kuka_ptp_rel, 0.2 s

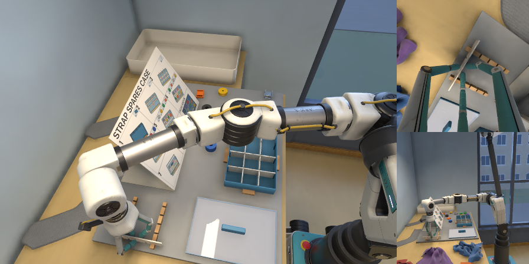R joints 105 -10 -87 30 -90 94 -49, 707 146 48, 0 0 -100, -3 -100 0, 16, tips 0 -14 199, 13 7 200, -13 7 199. Torso joints 204. Base. Camera 464 324 816, 14 -60 -79, -98 -18 -3

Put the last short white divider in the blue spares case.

PTP_REL {A1 -0.04, A2 0.05, A3 -0.02, A4 0.10, A5 -0.01, A6 -0.04, A7 0.05}
GRIP(16.3)
